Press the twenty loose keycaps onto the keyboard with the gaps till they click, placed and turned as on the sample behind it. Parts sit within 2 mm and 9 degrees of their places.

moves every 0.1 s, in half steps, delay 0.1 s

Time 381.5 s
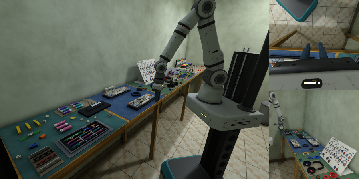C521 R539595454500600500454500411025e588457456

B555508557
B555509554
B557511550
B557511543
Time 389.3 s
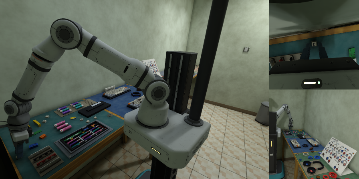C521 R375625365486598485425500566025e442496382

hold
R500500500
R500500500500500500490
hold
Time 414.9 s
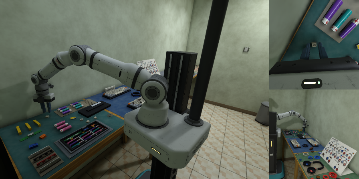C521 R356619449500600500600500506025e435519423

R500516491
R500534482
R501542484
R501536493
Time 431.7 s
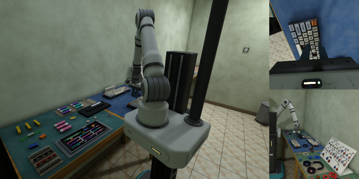C521 R506611504500600500425500566025e513472456

R406500416500536500500
R405500417498536501500
R405500417498538501500
R405500417500538500500
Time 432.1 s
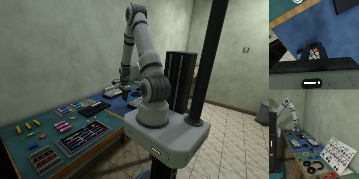C521 R486611487500600501444499583025e501469447

R405500417500538500500
R405500417498538501500
R405500417498538501500
R405500417498536501500
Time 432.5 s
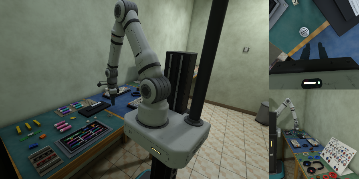C521 R463611467500600501473499596025e488468437

R404500415500536500500
R404502415500536500500
R405504419498536501500
R412514427498530501500
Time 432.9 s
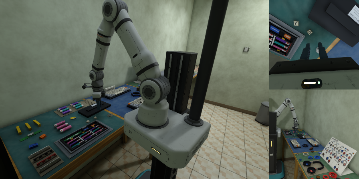C521 R442611450501600501499499600025e477469426

R425528438498522501500
R452538460499514503500
R480538483
R496524497500502500500
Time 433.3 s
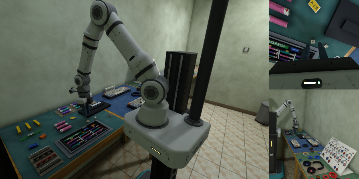C521 R427616437500600500516500599025e466474420

hold
hold
hold
R509518500500502500500
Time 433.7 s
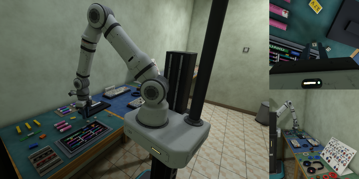C521 R427619436501600500517500599025e463476420

R514534497
R512540496
R504536500
R501524502
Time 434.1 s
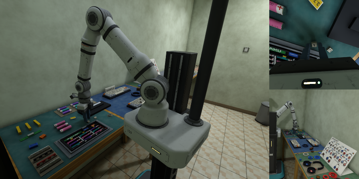C521 R429624436501600500518500598025e460480422

R500512500
hold
hold
R500502500500500500490
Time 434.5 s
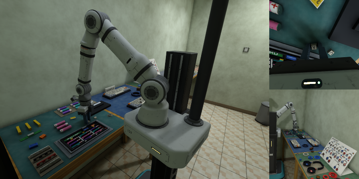C521 R429628436500600500518500598025e458482423

hold
hold
hold
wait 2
R502476499500500500491
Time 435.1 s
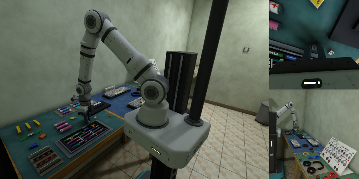C521 R429628436500600500518500598017e458482423

R506448503500502500500
R522422520500504500500
R544416540500506500500
R567442564500510500500
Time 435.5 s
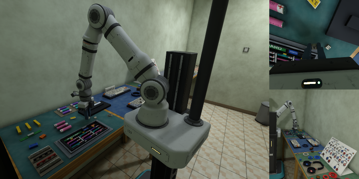C521 R430621437500600500519500598017e465475421

R587476581500514500500
R597496589500516500500
R597500591500516500500
R599500590501516497500
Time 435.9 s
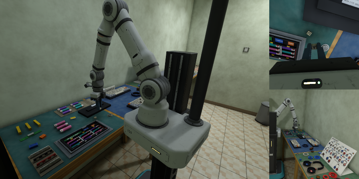C521 R448611453499600500528500596017e480468429

R597502591501516497500
R598502593502516499500
R598502593502516499500
R597500591500516500500
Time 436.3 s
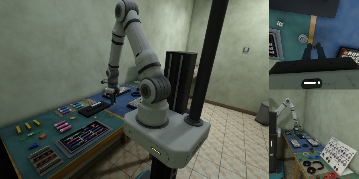C521 R469610472500600500539500592017e492467440

R597500591500516500500
R598502593502516499500
R598502593501516497500
R598502593501514497500
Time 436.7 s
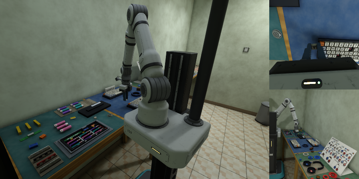C521 R490610491499600500550501587017e505469450

R596504592502514499500
R589516584502512499500
R577532573502510499500
R546542546499506498500
